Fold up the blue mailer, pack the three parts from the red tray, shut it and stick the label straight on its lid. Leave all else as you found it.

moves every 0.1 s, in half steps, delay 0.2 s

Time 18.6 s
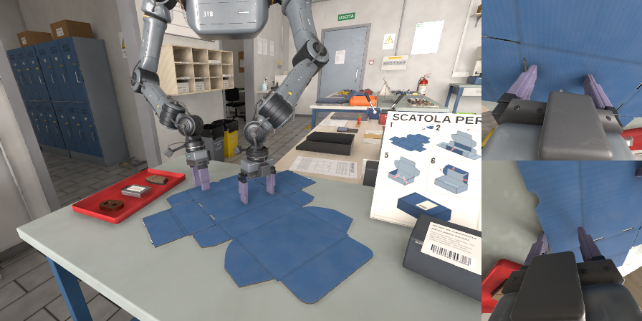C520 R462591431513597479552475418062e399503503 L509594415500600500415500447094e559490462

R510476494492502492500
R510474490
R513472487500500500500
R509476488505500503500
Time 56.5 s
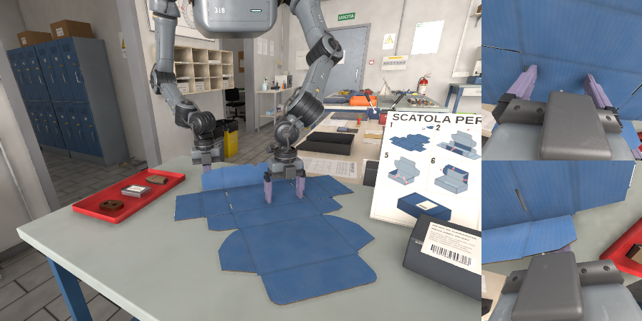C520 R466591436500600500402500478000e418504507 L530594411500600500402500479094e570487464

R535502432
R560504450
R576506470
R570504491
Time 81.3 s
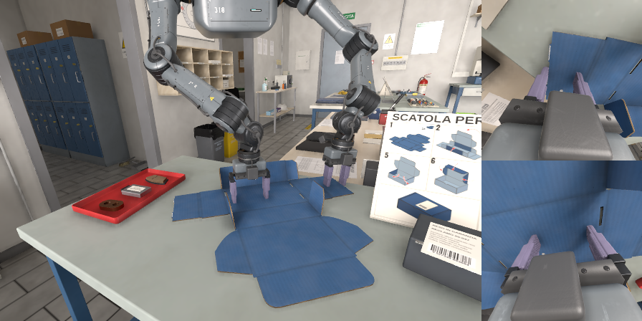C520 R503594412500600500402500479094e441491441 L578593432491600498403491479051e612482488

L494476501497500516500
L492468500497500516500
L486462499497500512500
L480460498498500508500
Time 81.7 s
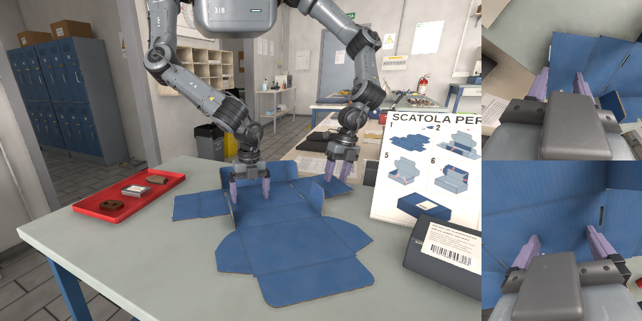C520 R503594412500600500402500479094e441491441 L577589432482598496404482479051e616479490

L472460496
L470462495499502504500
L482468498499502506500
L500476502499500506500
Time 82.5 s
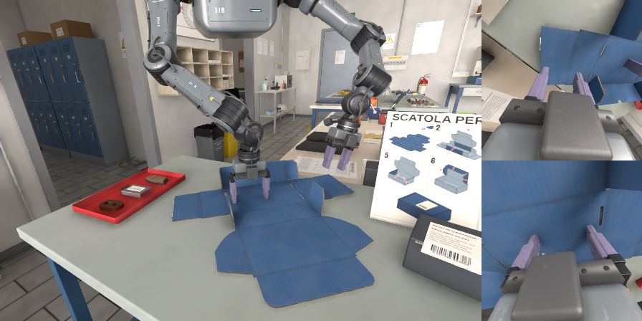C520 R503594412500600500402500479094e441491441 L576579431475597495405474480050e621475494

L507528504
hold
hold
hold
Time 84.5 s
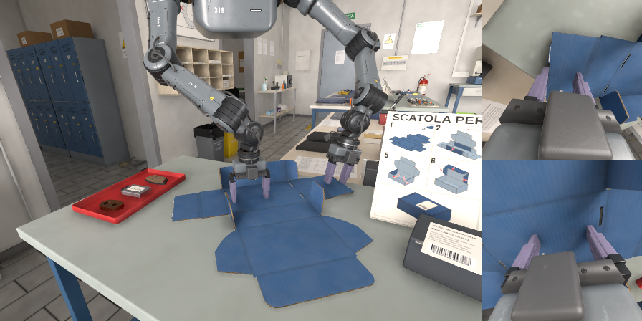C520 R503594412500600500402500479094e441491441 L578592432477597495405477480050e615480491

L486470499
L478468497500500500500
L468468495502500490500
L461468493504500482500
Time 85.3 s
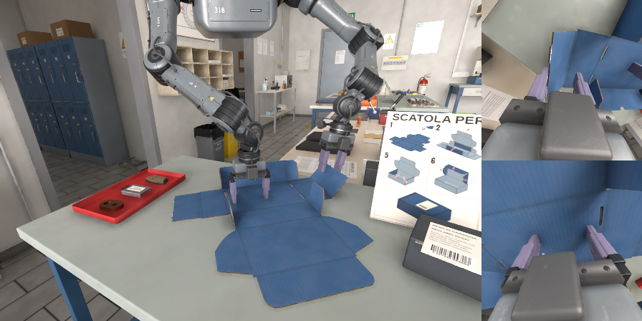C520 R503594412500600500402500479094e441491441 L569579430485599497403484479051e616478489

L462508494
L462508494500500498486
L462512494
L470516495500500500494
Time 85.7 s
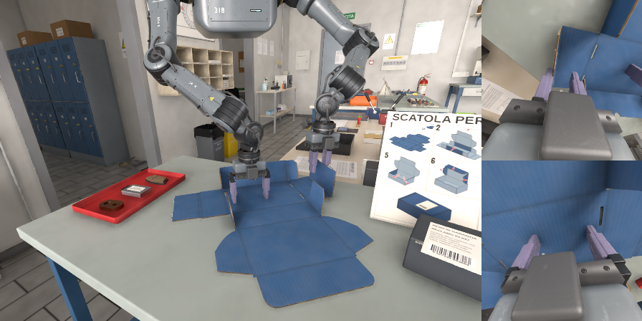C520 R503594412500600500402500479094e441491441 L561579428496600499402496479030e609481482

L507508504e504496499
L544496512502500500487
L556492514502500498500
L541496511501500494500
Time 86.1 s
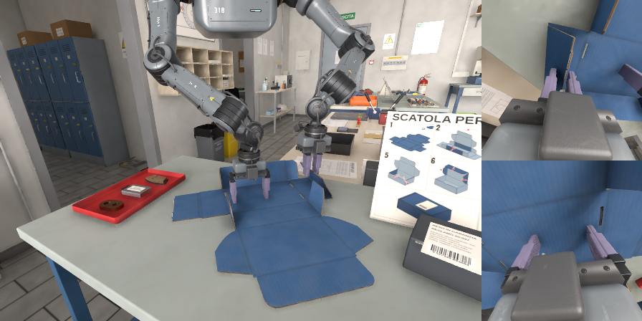C520 R503594412500600500402500479094e441491441 L556581427496600499402496479022e605483480

L521500507
hold
hold
L502500500500500500491
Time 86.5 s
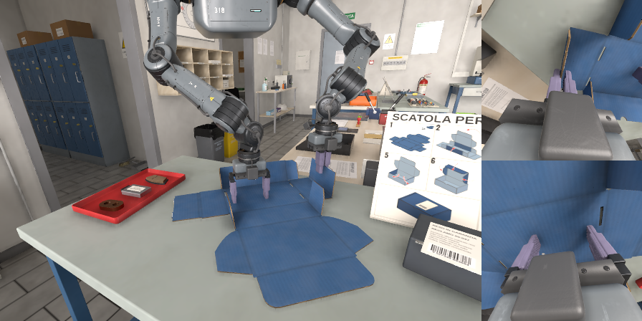C520 R503594412500600500402500479094e441491441 L565580429499600500402499479009e610480482

hold
hold
hold
L503502503
hold
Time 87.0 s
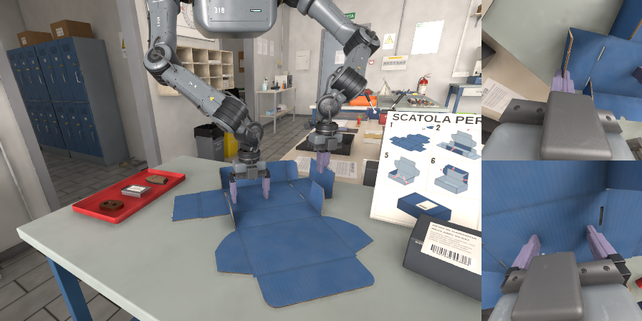C520 R503594412500600500402500479094e441491441 L565580429498600499402498479002e610480482

hold
L505488503
L503474503
L500466502
L496464501
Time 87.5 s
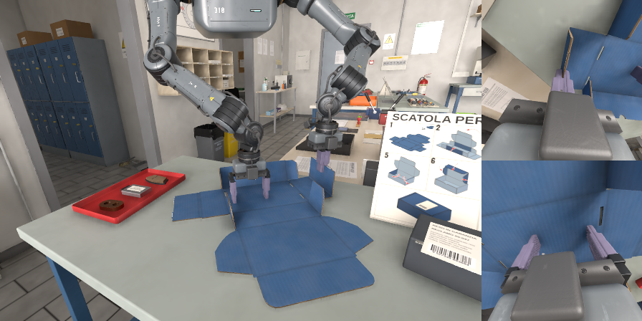C520 R503594412500600500402500479094e441491441 L565578429498600499402498479002e610480482

L488458499
L479452495e496488479
L467452493e492480461
L455456490e487474448
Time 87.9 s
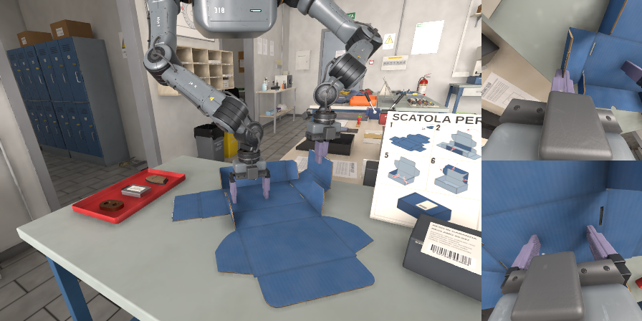C520 R503594412500600500402500479094e441491441 L562569429498600499402498479002e611478481

L439464487e476472440
L434472485500502500520e468474440
L453484492e478484462
L482494498
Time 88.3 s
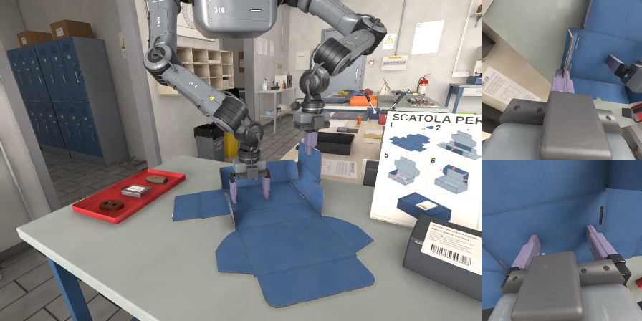C520 R503594412500600500402500479094e441491441 L551561426500600500402500479002e608473471

hold
hold
hold
L502496500500500502500
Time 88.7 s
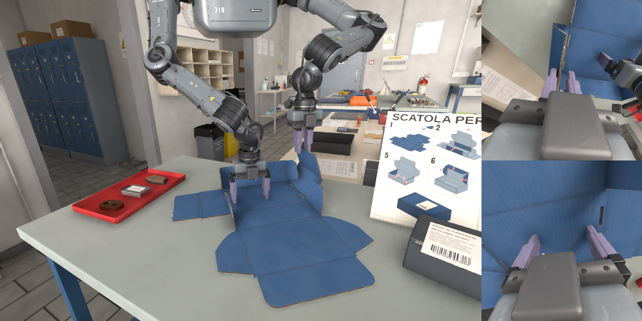C520 R503594412500600500402500479094e441491441 L546560426500600500402500479022e605471466

L512470503499500504500e525472497
L521448505499500506500e542450495
L518462504499500504503e531462499
L505488503
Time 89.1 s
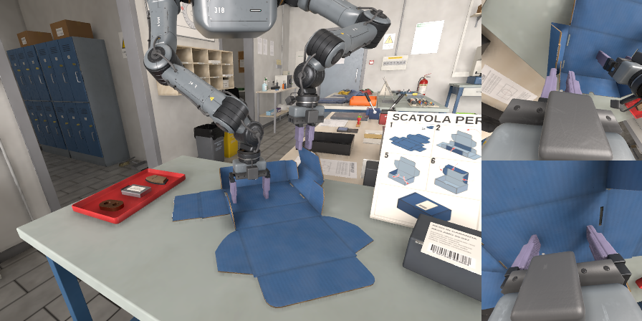C520 R503594412500600500402500479094e441491441 L548555426497600499402497479022e607469466

hold
hold
hold
L502500502
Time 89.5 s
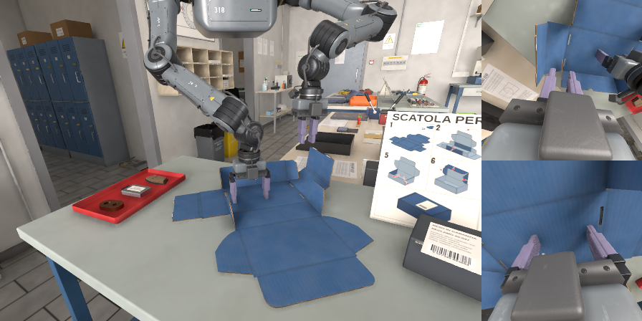C520 R503594412500600500402500479094e441491441 L549552426496600499402496479025e611464465

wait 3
R497520505 L507510469496500499491
L512520437491500496484
L514520425489500495500
L514520427489500495475
L514522427487498493500
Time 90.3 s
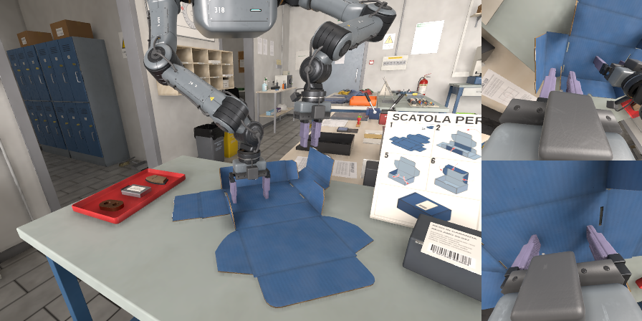C520 R503594412500600500402500479094e441491441 L550554419497600496402497480025e609464464

L512524429487500493500
L516532426489500495500e470500477
L520540420488500497500e466502476
L520544418488500497500e458508476
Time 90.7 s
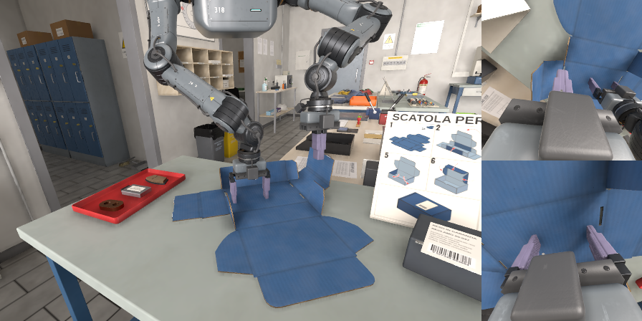C520 R503594412500600500402500479094e441491441 L553559403502599487402499480000e603465459

L516548426488500497500e451512479
L506566444486500497500e447524488
L495582466486500497500e445536498
L489568494e458532503
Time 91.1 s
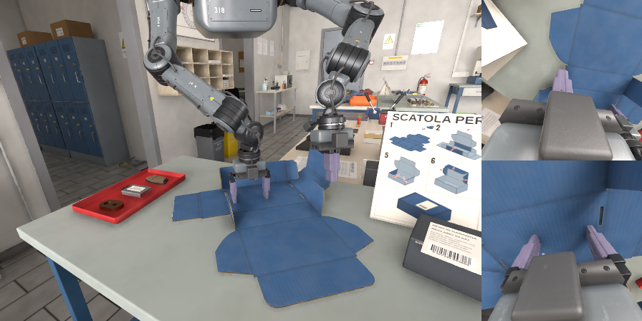C520 R503594412500600500402500479094e441491441 L557569385504598479402499479000e593467454

L489540512496500499500e482520508
L490514525e512508513
L493496533e531502515
L495482532e536496514
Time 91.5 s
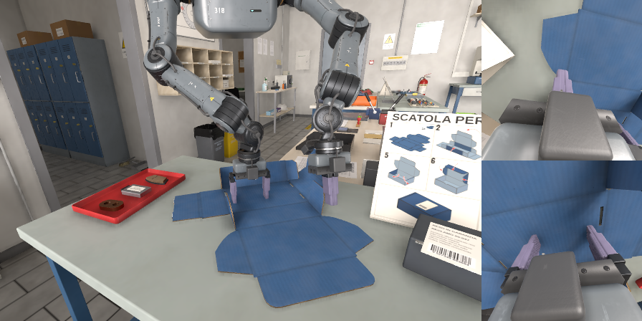C520 R503594412500600500402500479094e441491441 L555582381505596473402499479000e584473454

L496478528
L493478531
L492478537
L489480549
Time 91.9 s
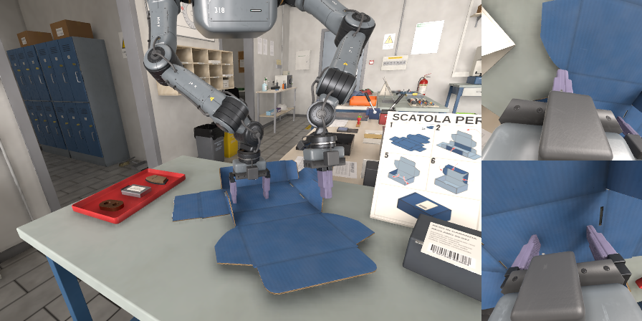C520 R503594412500600500402500479094e441491441 L554579387505596472402499479000e591472457

L486488562
L484500570
L484510572e522504519
L486518571
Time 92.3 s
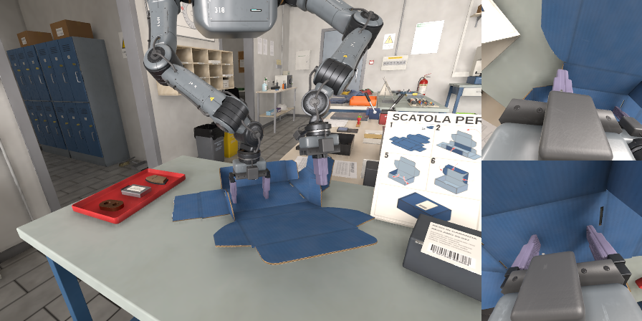C520 R503594412500600500402500479094e441491441 L552572394505595471402499479000e598471460

L488526565
L488532555
R497516505 L491536543
R494492507 L496534528
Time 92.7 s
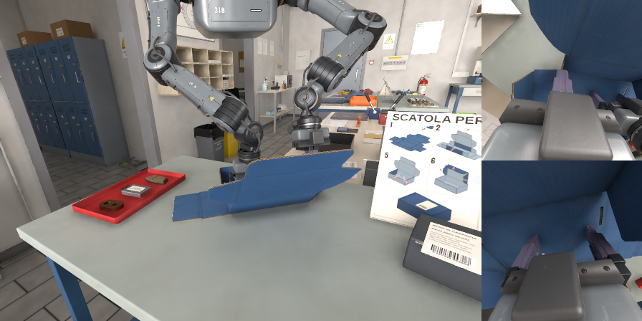C520 R503594412500600500402500479094e441491441 L549571405505596471402499479000e603471464

R492466508 L499530514
R492442507
R491434504498498500460
R485440511500488500460
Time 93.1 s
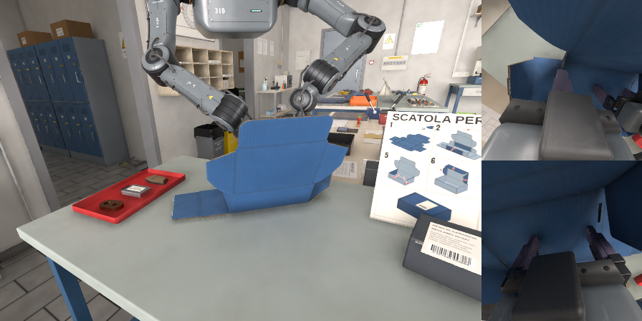C520 R502591414500600500402500479094e438491441 L548573411505596473402499480000e604473466

R478446518500478500460e470488489
R475448519500474502500
R476452517500470502500e472480479
R475468511500454502500e473466465
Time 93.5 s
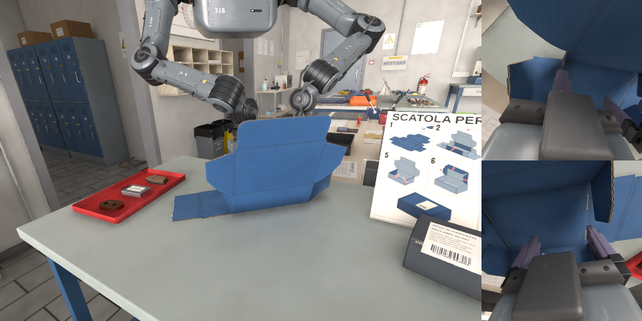C520 R499577416500600499404500471094e430490440 L547573411505596474402499480000e603473466

R468486505497438503500e472466467
R469494503493430505500e472474479
R471496504493428505503
R471494502493428505500
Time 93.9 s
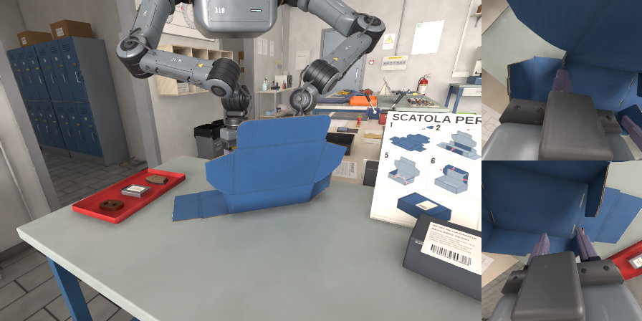C520 R494570419499600497420498440054e424484435 L547573411505596474402499480000e603473466

R471494502493430505518
R471496502493430503500
R473496502495430503523
R471496502493430505500
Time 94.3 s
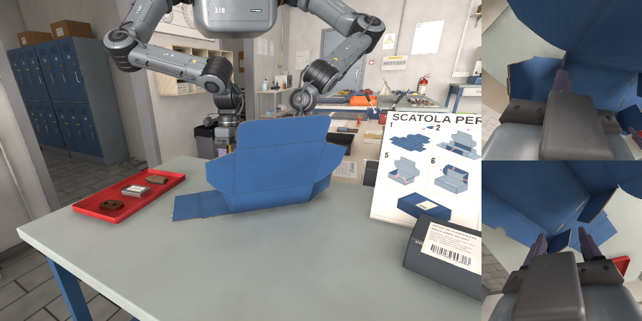C520 R488569419499600491463491408071e417479432 L547573411505596474402499480000e603473466

R475494503493434503500
R483498502498460502500
hold
R500500500500498500500
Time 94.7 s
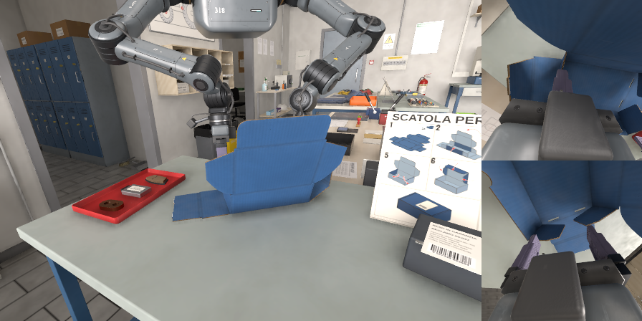C520 R482568420503599487515486402094e409474431 L547573411505596474402499480000e603473466

hold
hold
hold
hold
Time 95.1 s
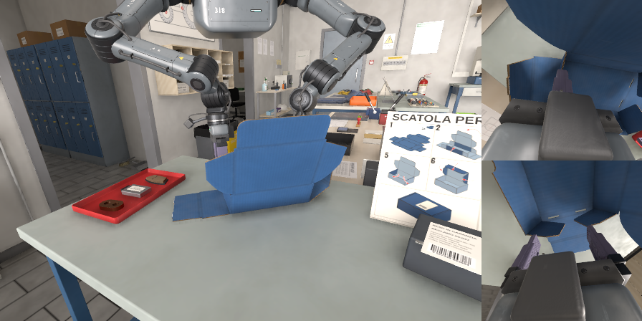C520 R481568420503599487521486403094e408474431 L547573411505596474402499480000e603473466

R500500498
R500498498
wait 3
R497514493
R495528485
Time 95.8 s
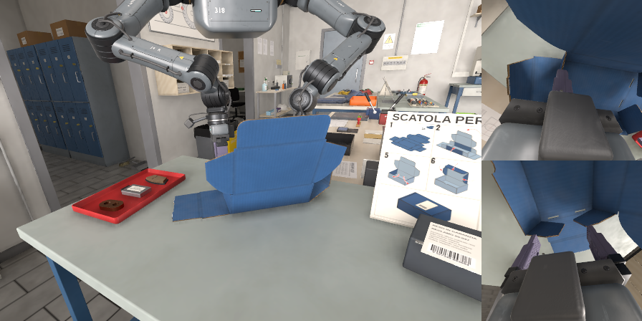C520 R482567420503599487521486403094e408474431 L547573411505596474402499480000e603473466

R498524483
R501514484e510498494
R504512482
R501514484504500501500
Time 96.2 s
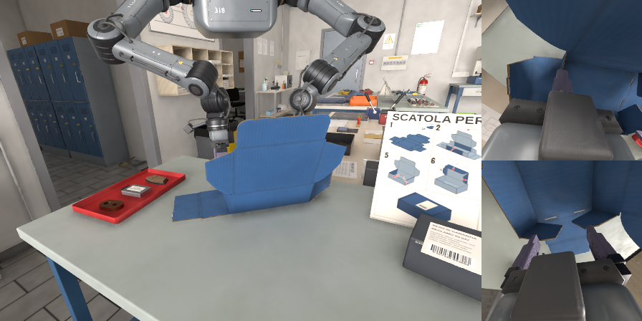C520 R481571417503599487521486403094e409474431 L547573411505596474402499480000e603473466

R501518486510500502500
R501522488514500503500
R499522496514500503500
R499522504512500503500
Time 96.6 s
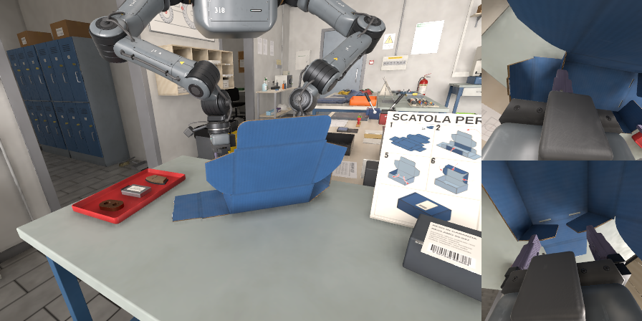C520 R482573413503600491521490403093e412474429 L547573411505596474402499480000e603473466

R509524506509500504500
R519526508
R515526507
R501526504
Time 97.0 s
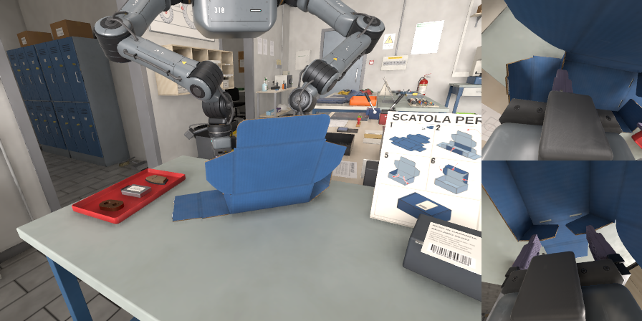C520 R483574412501600497520496402092e416474428 L547573411505596474402499479000e603473466

hold
hold
R489524506510500502489 L506506511
R488524508 L505488526
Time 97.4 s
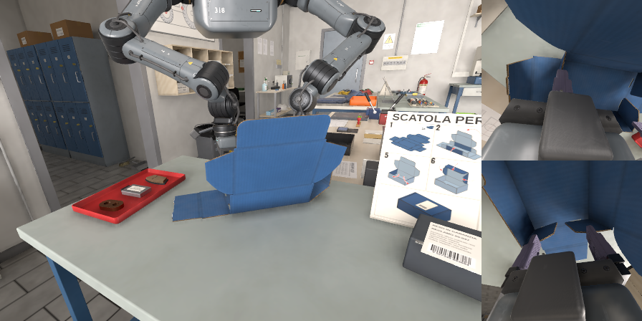C520 R487574413501600496521495402093e418475428 L547573411504596474402499480000e603473466

R488526510 L498466545
R487526513 L502448548498500502510e537480518
L515450542500500508507
R490522510 L528456529501500515510
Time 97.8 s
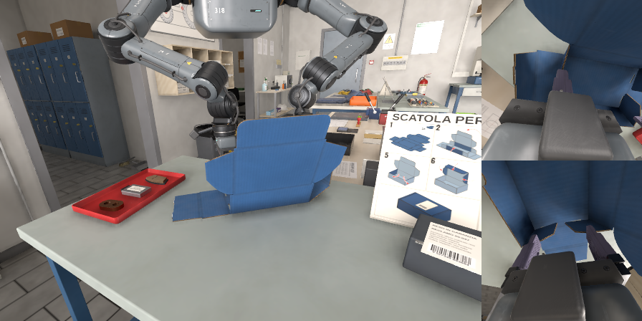C520 R487574413502600496521496402086e418475428 L548569416505596473402499479000e607473469

L536460524502500519500
L534464522500500518500
L521478515500502510500
hold
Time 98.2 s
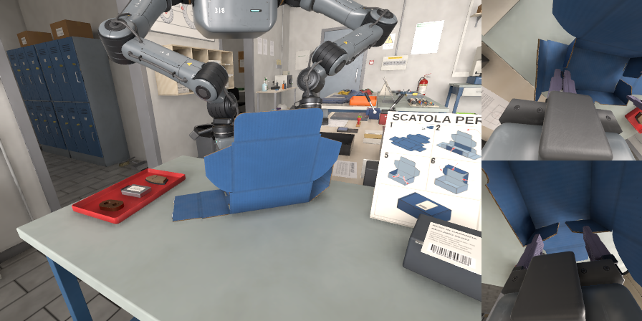C520 R486574413502600498521497402081e418475428 L553558423496596473403490479004e619466477

hold
hold
hold
hold
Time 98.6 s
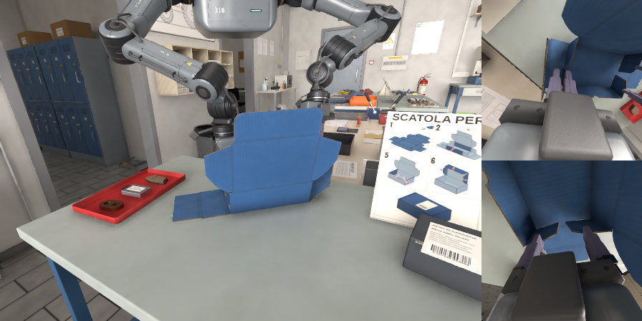C520 R486574413502600498521498402081e418475428 L556555425491596473403485480010e623463481

hold
hold
L497504503
hold
L500502502
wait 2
R490522510 L536504514503500513504
R489522512 L572508528505500526508
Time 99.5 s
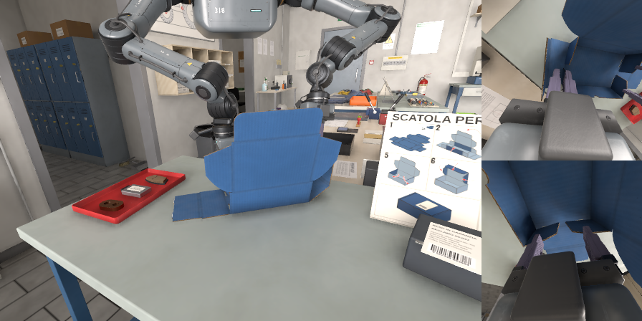C520 R486574413502600498521498402081e418475428 L555556425491596473403485480010e623463481

L593510535502502529500e557452586
R493522515 L583514533502502529511
L567532523499502531500
L552550516495500532503
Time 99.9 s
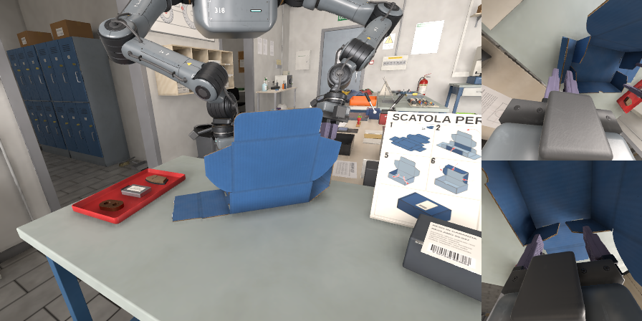C520 R486574413502600498521498402081e418475428 L568557429477594475406472480018e632457494

L544558516493500531500
L540560513493500531500
L523558509494500527500
L501556504497502524500
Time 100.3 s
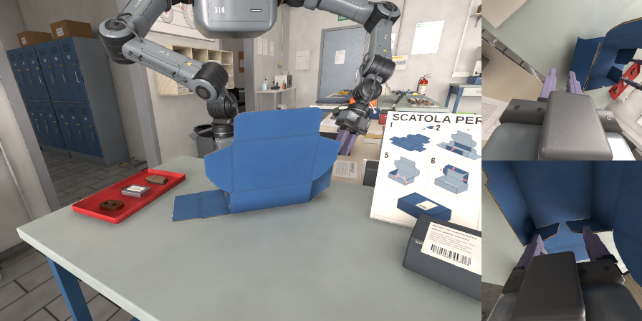C520 R486574414501600498521498402081e418475428 L581566433456585473415450482024e635456503

L491558502499504522500
L487558501499502522500
L472556498499500514500
L454550494499500506500
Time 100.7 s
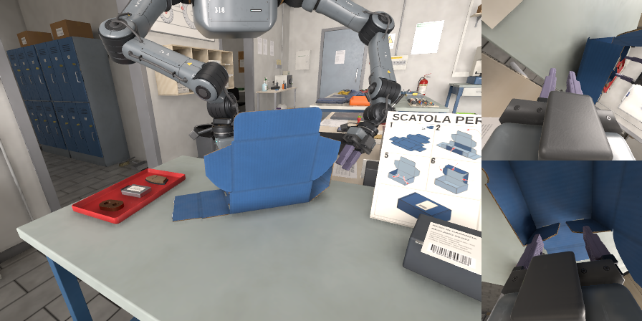C520 R486574414501600499521498402081e418475428 L583579433439574472426434485024e629466500

L448530493500500502500
L454506494500500500510e490508490
L466482497496496499500e511490506
L474466498492492498530
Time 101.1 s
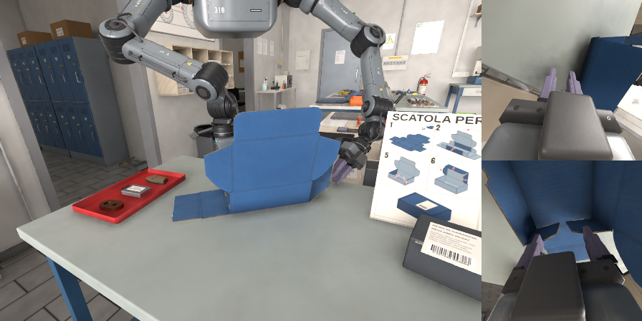C520 R486574414501600499521498402081e418475428 L574589431434569471432428486024e621475495

L473462500492490498500
L464466496492490498500
L450470493490490498500
R491522512503500503489 L439472491490490498500
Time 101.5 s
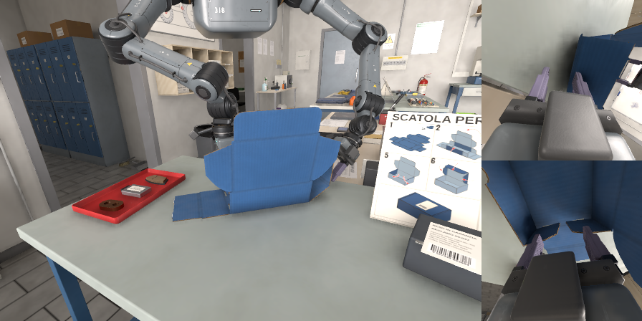C520 R486574414501600499521498402081e418475428 L568582430436568465432429486054e624473499

L429480488490490498500
R491524514 L427486488492492498500
L437484490496496499500
L453480490498498500500
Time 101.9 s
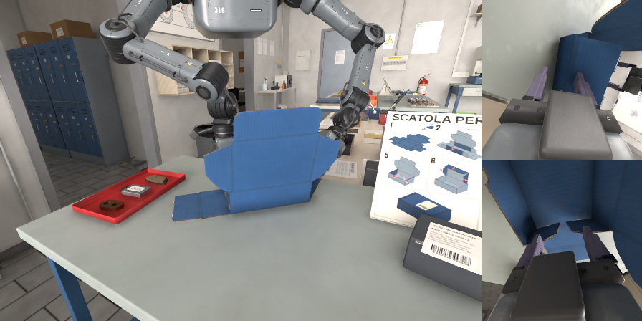C520 R486574414501600499521499402081e419475428 L555576427441567455431429486054e624474502

L465486490
L473494494e493504484
L482500496502500490500
L488506497504500480500
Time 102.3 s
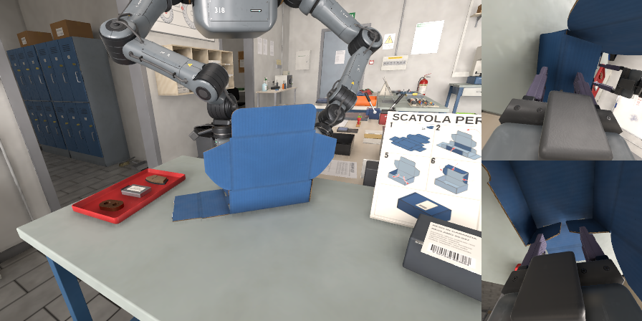C520 R486575414501600499520499402069e419475428 L544573424442566452431429486054e622477501

L490508498505500477500
L494508499505500477500
L496504499503500484500
hold
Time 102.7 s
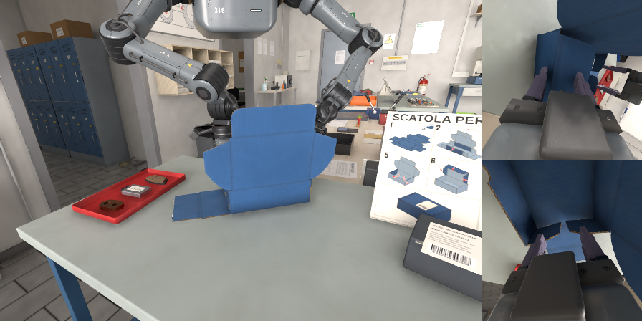C520 R486575414501600499520499402069e419475428 L541573423450573454423438484054e620477497

hold
hold
L498510502503500484500
L495518497507500467500
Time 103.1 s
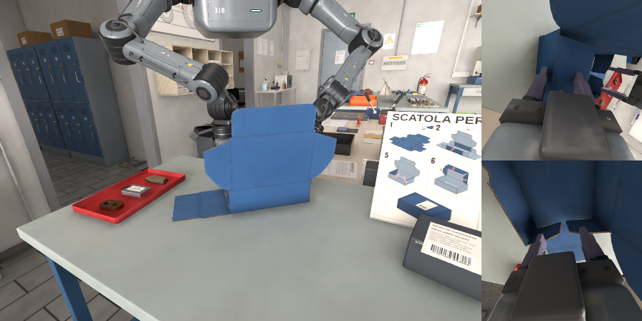C520 R486575414501600499520499402069e419475428 L540573422455577455419443483054e619477496

L491522494511500461500
L497526495510500463500
L499530496506500464500e460516458
L499532496503500466500
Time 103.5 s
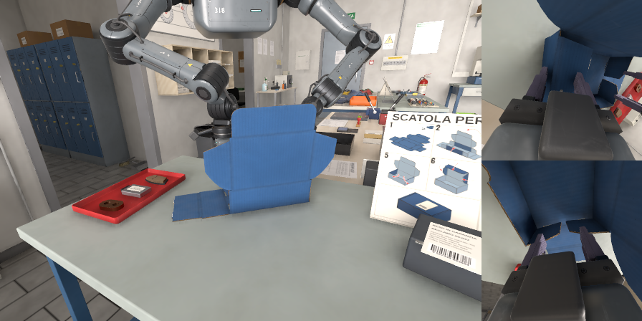C520 R486575414501600499520499402069e419475428 L540577421474588459409464481054e615480490

L499532496502498472500
L500536498501498476491
L506538499499500477500
L510534500496500479479
